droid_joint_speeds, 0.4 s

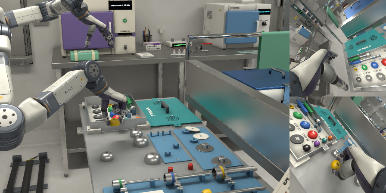R joints -12 54 9 131 45 -74 23, 427 -340 81, 0 0 -100, 99 11 0, 19, tips 15 23 124, 15 68 125, 7 44 64, -10 41 57, -21 41 52. L joints 98 27 -80 112 65 -96 82, 520 31 293, 0 0 -100, -100 0 0, 96, tips 15 12 123, 21 -106 124, 4 -106 125, -13 -107 122, -28 -104 102. Torso joints 732. Base. Camera -30 -1433 526, 45 85 -29, 88 -47 -1

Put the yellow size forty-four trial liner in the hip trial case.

[0.96, -0.34, -0.95, -0.01, -0.35, -0.48, 0.27, 0.96, -0.002, 0.001, 0.002, 0.000, 0.000, 0.000, 0.000, 0.000, 0.000, -0.001, 0.007, -0.005, 0.000, 0.000, 0.000, 0.00, 0.00, 0.00, 0.00, 0.00, 0.00, 0.00, 0.00, 0.000, 0.000, 0.000, 0.000, 0.000, 0.000, 0.000, 0.000, 0.000, 0.000, 0.000, 0.000, 0.000, 0.000, 0.000, 0.000, 0.000, 0.000, 0.000]
